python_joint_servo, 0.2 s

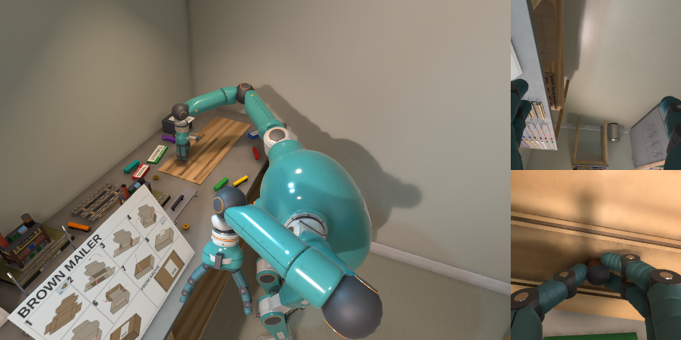R joints 105 98 -81 103 -78 82 132, 480 -408 27, 0 0 -100, 22 98 0, 12, tips 0 -16 145, 12 13 146, -12 14 146. L joints 57 129 3 138 -63 104 -145, 299 381 207, 12 47 -88, -96 27 1, 126, tips 0 75 145, 12 -74 147, -12 -74 147. Torso joints 388. Base. Camera 273 717 866, -9 -77 -63, -100 6 6
right.servo_j([1.830, 1.704, -1.414, 1.799, -1.362, 1.426, 2.297])
right.gripper.move(0.012)
right.move_thumb(0.000, -0.016, 0.145)
right.move_index(0.012, 0.013, 0.146)
right.move_middle(-0.012, 0.014, 0.146)
left.servo_j([0.998, 2.250, 0.051, 2.403, -1.108, 1.818, -2.526])
left.gripper.move(0.126)
left.move_thumb(0.000, 0.075, 0.145)
left.move_index(0.012, -0.074, 0.147)
left.move_middle(-0.012, -0.074, 0.147)
torso.move(0.388)
base.move(0.000, 0.000, 0.000)

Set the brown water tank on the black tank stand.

right.servo_j([1.831, 1.704, -1.413, 1.799, -1.361, 1.429, 2.296])
right.gripper.move(0.000)
right.move_thumb(0.000, -0.009, 0.142)
right.move_index(0.012, 0.008, 0.144)
right.move_middle(-0.012, 0.008, 0.144)
